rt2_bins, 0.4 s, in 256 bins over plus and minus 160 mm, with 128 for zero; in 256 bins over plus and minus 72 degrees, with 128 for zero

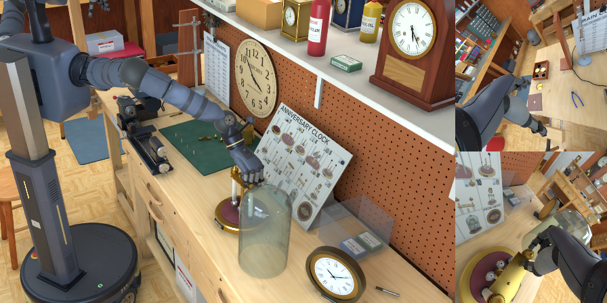R 34 -852 177, 0 1 -100, -27 -96 -1, 14, tips 15 26 124, 15 67 125, 6 43 67, -10 41 60, -22 40 54. L 541 175 456, 0 0 -100, -100 0 0, 96, tips 15 12 123, 21 -106 124, 4 -106 125, -13 -107 122, -28 -104 102. Base. Camera -1114 -1381 1111, 74 40 -54, 48 -88 0

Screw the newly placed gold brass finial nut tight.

0 129 128 128 128 128 180 213 128 127 128 128 129 128 128 128 130 128 128 129 128 128 129 128 128 128 128 128 128 0 128 128 128 128 128 128 128 128 128 128 128 128 128 128 128 128 128 128
